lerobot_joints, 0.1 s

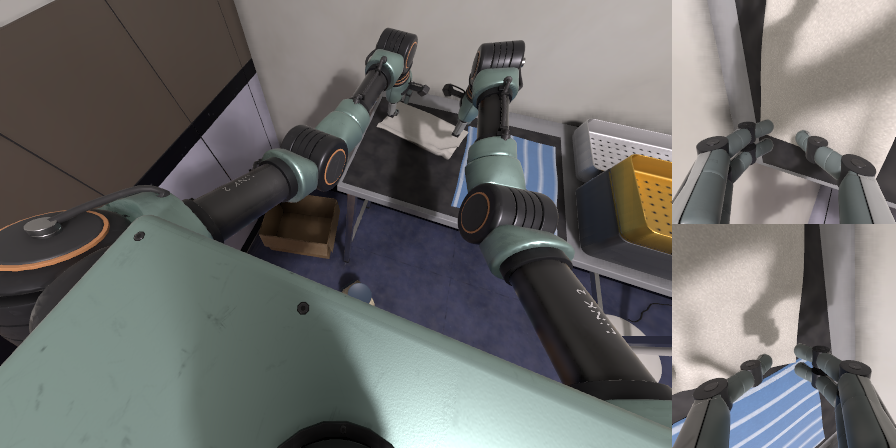R joints 63 -15 42 -18 -82 23, 780 -119 848, 43 -9 -90, 88 -18 44, 23, tips 0 -22 146, 12 19 147, -12 19 147. L joints 63 -13 40 -4 -71 -2, 807 73 845, 51 -11 -85, -83 17 -52, 24, tips 0 21 146, 12 -19 147, -12 -19 147. Torso joints 572. Base. Camera 129 10 1313, 41 18 -89, 37 -93 -2
{"right_j1.pos": 63.1, "right_j2.pos": -15.3, "right_j3.pos": 42.4, "right_j4.pos": -18.2, "right_j5.pos": -81.6, "right_j6.pos": 22.6, "right_grip.pos": 19, "right_thumb_x.pos": 0.0, "right_thumb_y.pos": -21.6, "right_thumb_z.pos": 146.4, "right_index_x.pos": 11.5, "right_index_y.pos": 19.0, "right_index_z.pos": 146.6, "right_middle_x.pos": -11.5, "right_middle_y.pos": 18.9, "right_middle_z.pos": 146.7, "left_j1.pos": 63.3, "left_j2.pos": -12.6, "left_j3.pos": 39.7, "left_j4.pos": -4.2, "left_j5.pos": -70.9, "left_j6.pos": -1.6, "left_grip.pos": 19, "left_thumb_x.pos": 0.0, "left_thumb_y.pos": 21.3, "left_thumb_z.pos": 145.7, "left_index_x.pos": 11.5, "left_index_y.pos": -19.3, "left_index_z.pos": 146.7, "left_middle_x.pos": -11.5, "left_middle_y.pos": -19.4, "left_middle_z.pos": 147.0, "t1.pos": 571.5, "forward.pos": 0.0, "left.pos": 0.0, "turn_left.pos": 0.0}

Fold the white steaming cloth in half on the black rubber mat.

{"right_j1.pos": 63.2, "right_j2.pos": -15.7, "right_j3.pos": 44.9, "right_j4.pos": -15.7, "right_j5.pos": -90.8, "right_j6.pos": 22.6, "right_grip.pos": 18, "right_thumb_x.pos": 0.0, "right_thumb_y.pos": -20.9, "right_thumb_z.pos": 145.5, "right_index_x.pos": 11.5, "right_index_y.pos": 19.7, "right_index_z.pos": 146.5, "right_middle_x.pos": -11.5, "right_middle_y.pos": 18.9, "right_middle_z.pos": 146.6, "left_j1.pos": 65.4, "left_j2.pos": -12.5, "left_j3.pos": 39.5, "left_j4.pos": -4.0, "left_j5.pos": -80.4, "left_j6.pos": -2.1, "left_grip.pos": 18, "left_thumb_x.pos": 0.0, "left_thumb_y.pos": 21.3, "left_thumb_z.pos": 146.3, "left_index_x.pos": 11.5, "left_index_y.pos": -19.8, "left_index_z.pos": 146.4, "left_middle_x.pos": -11.5, "left_middle_y.pos": -19.8, "left_middle_z.pos": 146.5, "t1.pos": 571.6, "forward.pos": 0.0, "left.pos": 0.1, "turn_left.pos": 0.0}
